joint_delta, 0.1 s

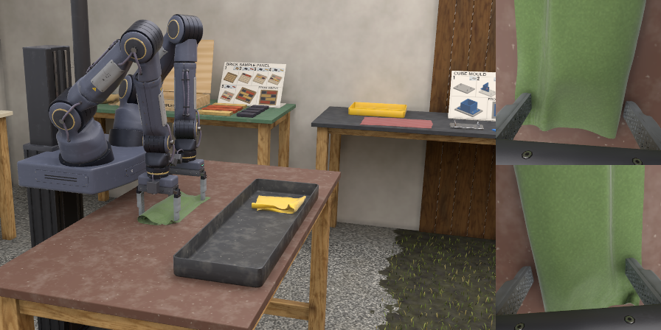R joints -3 51 1 132 -95 20 8, 305 -152 14, 0 1 -100, 100 1 0, 104. L joints -38 59 -15 126 -44 7 -16, 305 57 13, 0 0 -100, -100 -1 0, 104. Torso joints 573. Base. Camera 1082 -1722 618, -29 92 -25, 95 31 1

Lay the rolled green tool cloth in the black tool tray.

R500501501505488501515465 L494501498505502495503466 B500500500
